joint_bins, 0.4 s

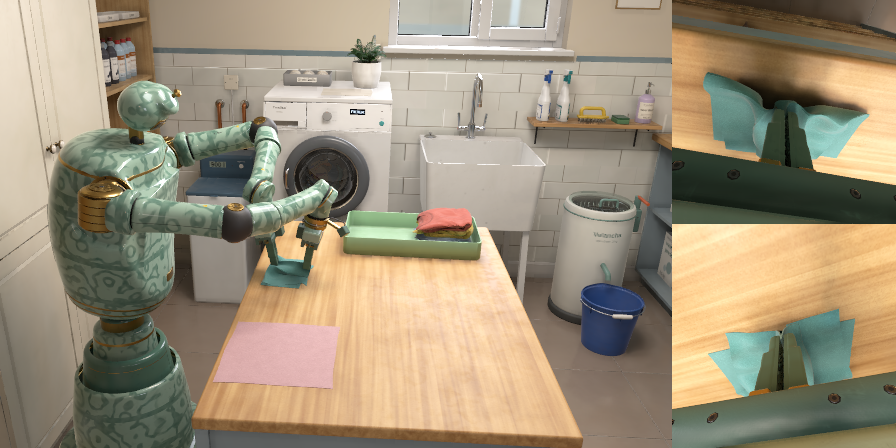R joints 94 2 -83 56 131 -119 -80, 553 -1 37, -19 2 -98, -8 -100 -1, 3. L joints 117 13 -113 108 109 -78 112, 459 13 37, 19 -3 -98, 10 100 -1, 2. Torso joints 259. Base. Camera 703 -1603 778, -4 93 -36, 100 5 1

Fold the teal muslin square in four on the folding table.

123 130 128 133 117 136 126 12 122 127 126 125 123 131 127 0 128 128 128 128
